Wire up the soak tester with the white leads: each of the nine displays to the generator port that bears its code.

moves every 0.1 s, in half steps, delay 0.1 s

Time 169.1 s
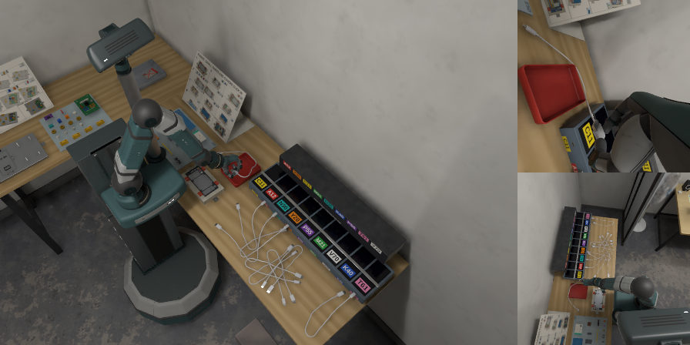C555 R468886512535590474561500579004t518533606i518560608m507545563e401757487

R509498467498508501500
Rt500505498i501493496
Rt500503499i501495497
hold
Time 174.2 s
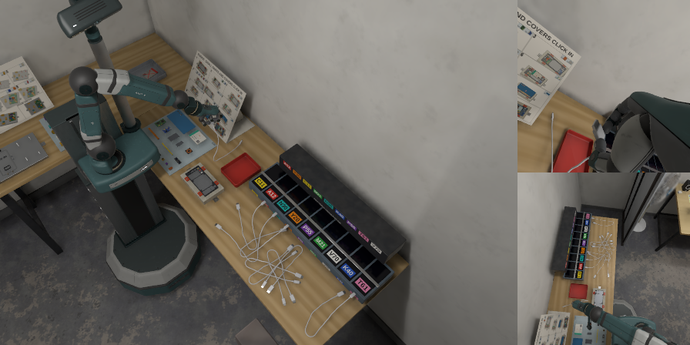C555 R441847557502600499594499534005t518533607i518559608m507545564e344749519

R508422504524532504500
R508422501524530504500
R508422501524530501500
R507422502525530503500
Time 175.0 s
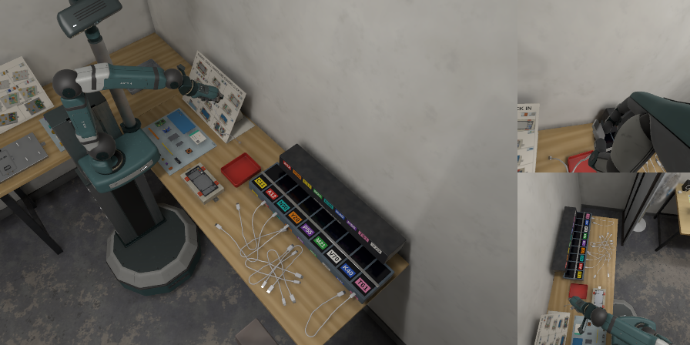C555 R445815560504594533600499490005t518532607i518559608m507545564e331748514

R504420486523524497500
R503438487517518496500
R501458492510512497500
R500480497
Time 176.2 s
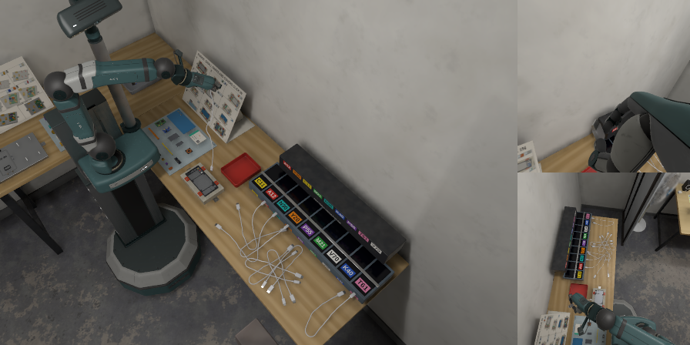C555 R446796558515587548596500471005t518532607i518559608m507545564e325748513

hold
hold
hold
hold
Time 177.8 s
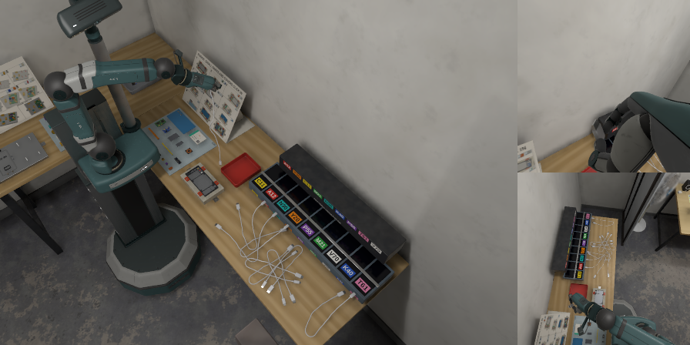C555 R446796558515587548596500471005t518532607i518559608m507545564e325748513

hold
hold
hold
hold
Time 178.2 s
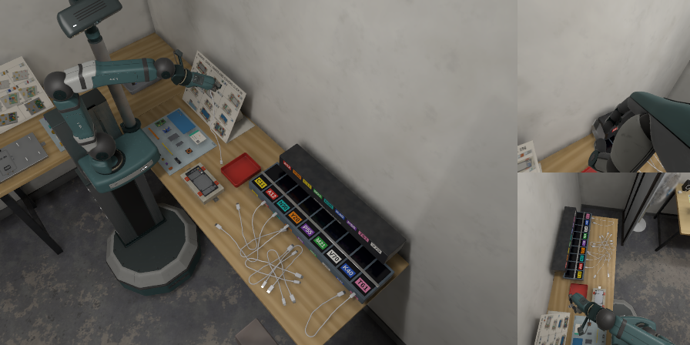C555 R446796558515587548596500471005t518532607i518559608m507545564e325748513

hold
hold
hold
hold
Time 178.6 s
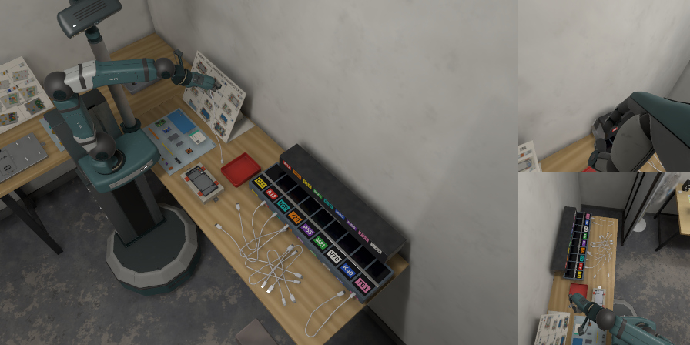C555 R446796558515587548596500471005t518532607i518559608m507545564e325748513

hold
hold
hold
hold
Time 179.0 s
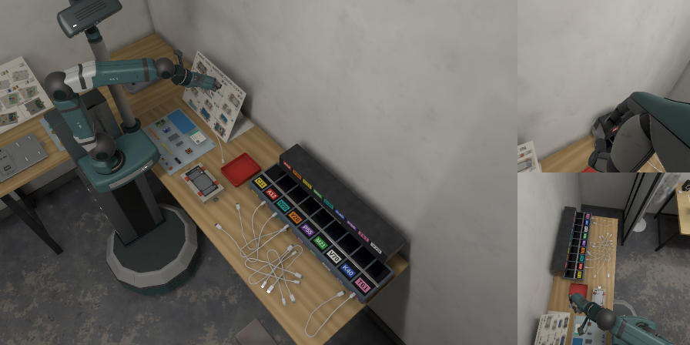C555 R446796558515587548596500471005t518532607i518559608m507545564e325748513

hold
hold
hold
hold
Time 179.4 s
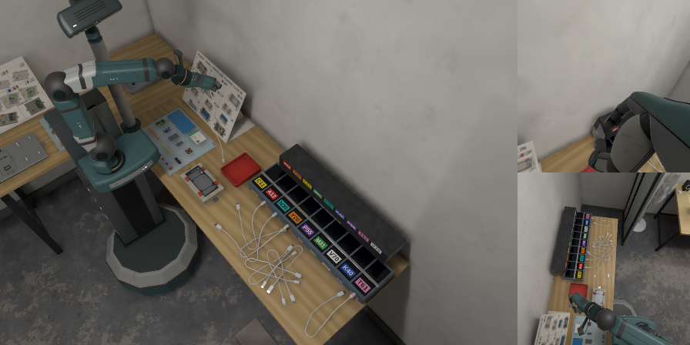C555 R446796558515587548596500471005t518532607i518559608m507545564e325748513

hold
hold
hold
hold
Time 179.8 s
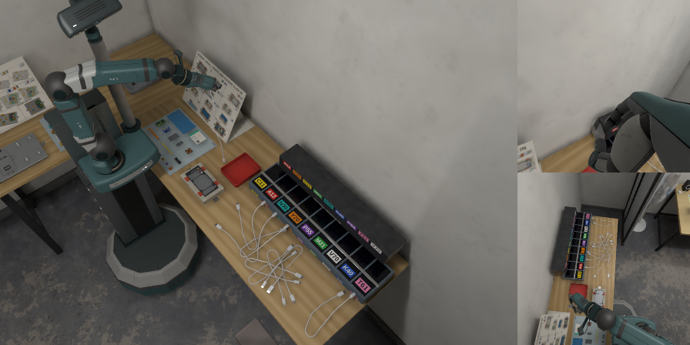C555 R446796558515587548596500471005t518532607i518559608m507545564e325748513

hold
hold
hold
hold
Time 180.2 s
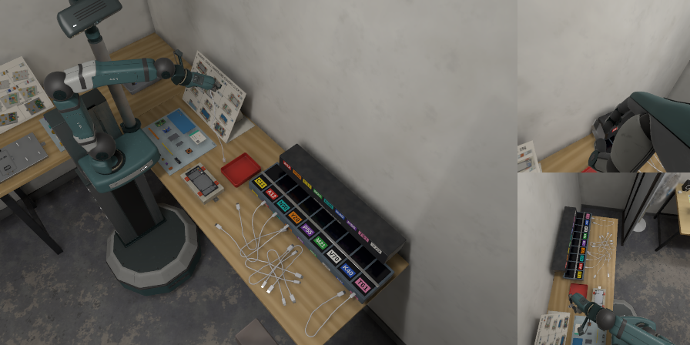C555 R446796558515587548596500471005t518532607i518559608m507545564e325748513

hold
R505498493500502500500
R510498487500504500500t499503499m500499500
R518500475500506500500i501496498m500499501
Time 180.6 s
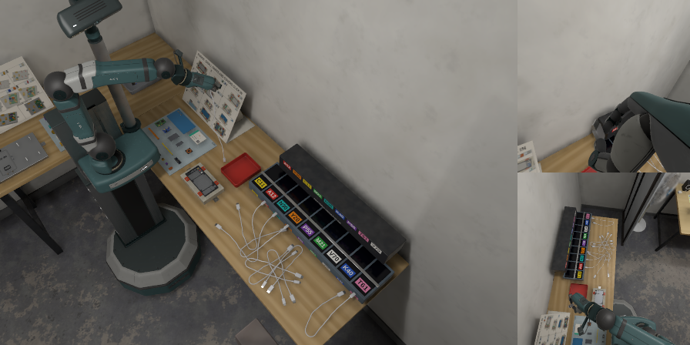C555 R446796557515587548596500470005t518532607i518559608m507545564e325748513

R526500466500510500500
R533500452500512500500m500500501
R538500443500514500500m500500501
R541498436500516500500m500500501
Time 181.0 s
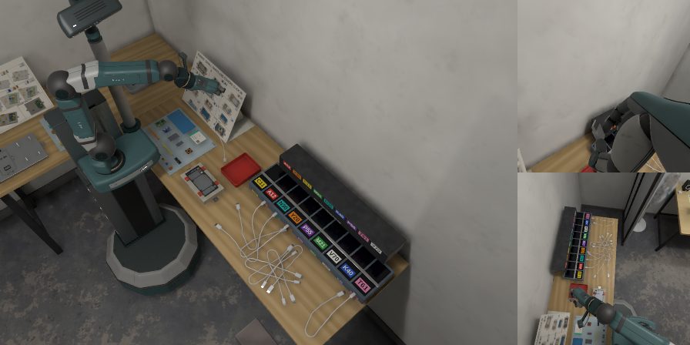C555 R451796551517587547594500465004t517532607i518559608m507544565e328748514

R540498431500516500500t500502499m500500501
R537498428499516498500
R534500428499516498500t500503499
R533500427499516498500t500504498i501495497
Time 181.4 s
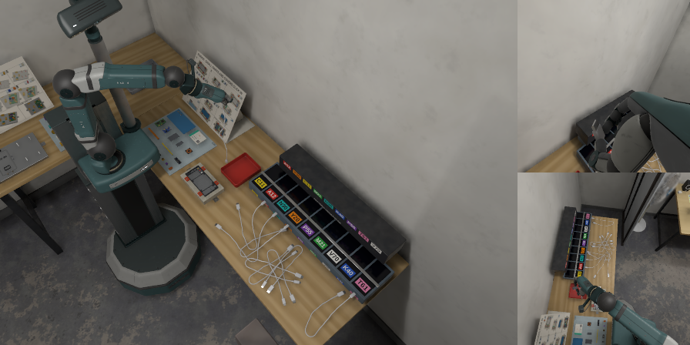C555 R460796538522587545589500454004t517532607i518559608m507544566e333748515

R531500428500516500500m500500499
R527506429498514501500t500505498i501494497m500500498
R525514433496510501500t500504498i501495497
R523530443493504504500
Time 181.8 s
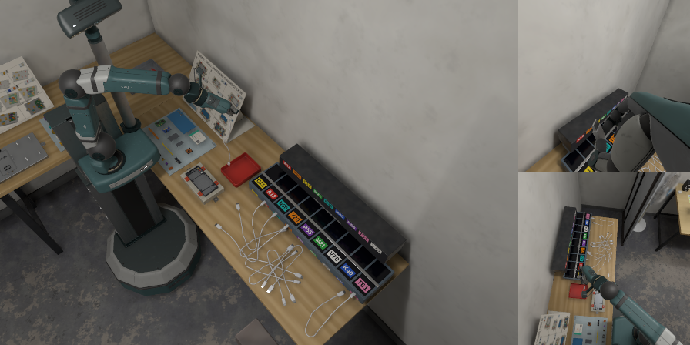C555 R466796524527587542584501445004t518533607i518559608m507545565e338748515

R522546451491500505500t500503499i501496498
R520562461487494506500t499502499i500496498m500500501
R520576468484490508500m500500502
R526584468484486508500t500503499
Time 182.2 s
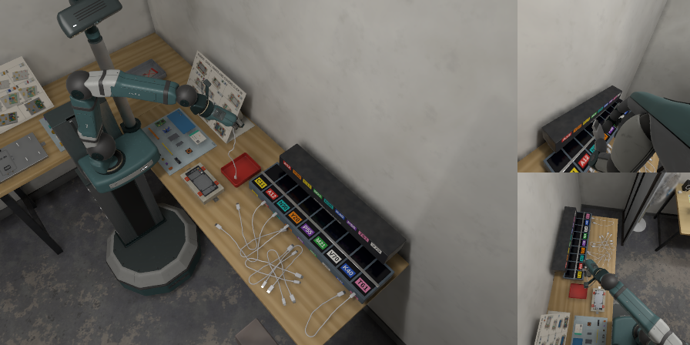C555 R471805514524590536584500445004t518533607i519559608m507544564e345749514

R535590467482486510500t500502499
R543592465481484508500t500503499
R550594459481484508500i501495497m500500499
R554594453481484505500t500504498i501494497m500500498
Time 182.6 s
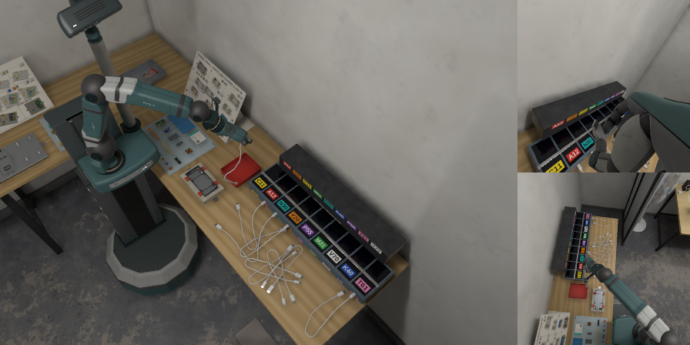C555 R477824507514595526589499454004t517533607i518560608m507544566e357752512

R558596450481484505500t500505498
R558594448481482505500i501493496
R558594448481482505500m500501499
R555596447484486505500
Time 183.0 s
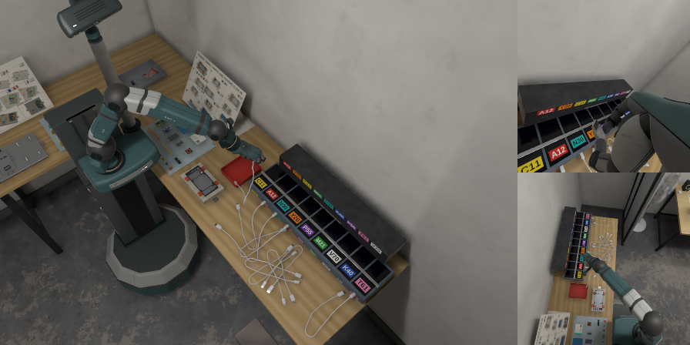C555 R489843497507599514594498466004t517533607i518559608m507544564e375760508

R555598447487490503500
R556602452494498499500
R555606460503510495500
R556612467515526487500
